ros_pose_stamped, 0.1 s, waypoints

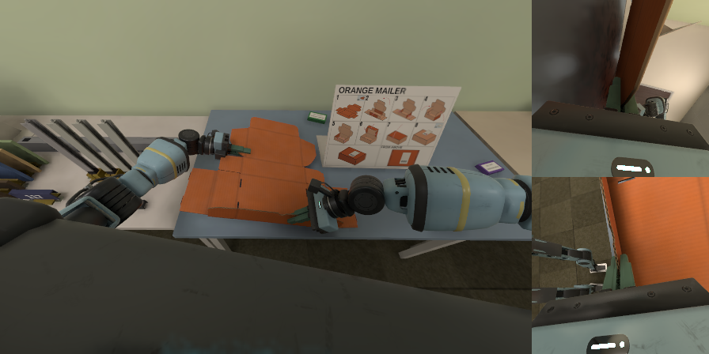R 376 -28 845, -11 69 -72, 99 16 1, 3. L 612 165 841, 17 -96 -23, -2 -24 97, 3. Base. Head 10 55. Camera 168 13 1338, 57 10 -82, 18 -98 0
right_pose: {position: {x: 0.3756, y: -0.0277, z: 0.8449}, orientation: {x: -0.600, y: -0.707, z: -0.244, w: 0.284}}
right_gripper: {position: 0.0026}
left_pose: {position: {x: 0.6124, y: 0.1650, z: 0.8410}, orientation: {x: 0.784, y: 0.042, z: 0.073, w: 0.615}}
left_gripper: {position: 0.0026}
base: {forward: 0.0000, left: 0.0000, turn_left: 0.000}
head: {pan: 0.180, tilt: 0.959}

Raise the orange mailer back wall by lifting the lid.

right_pose: {position: {x: 0.3749, y: -0.0234, z: 0.8382}, orientation: {x: -0.602, y: -0.716, z: -0.230, w: 0.269}}
right_gripper: {position: 0.0004}
left_pose: {position: {x: 0.6104, y: 0.1648, z: 0.8454}, orientation: {x: 0.768, y: -0.039, z: 0.140, w: 0.623}}
left_gripper: {position: 0.0001}
base: {forward: 0.0001, left: -0.0005, turn_left: 0.001}
head: {pan: 0.176, tilt: 0.958}
